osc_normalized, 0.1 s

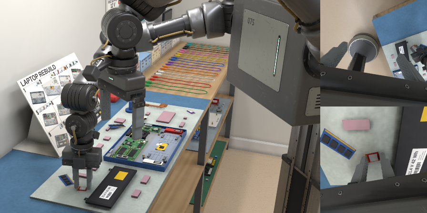R 566 -209 25, 0 0 -100, -92 40 0, 27. L 531 124 370, 0 0 -100, 34 -94 0, 110. Base. Camera 742 981 766, -31 -88 -37, -95 31 4

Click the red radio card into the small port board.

[0.000, -0.002, -0.005, 0.000, 0.000, 0.000, 0.50, 0.000, 0.000, 0.000, 0.000, 0.000, 0.000, -1.00, 0.000, 0.000, 0.000]
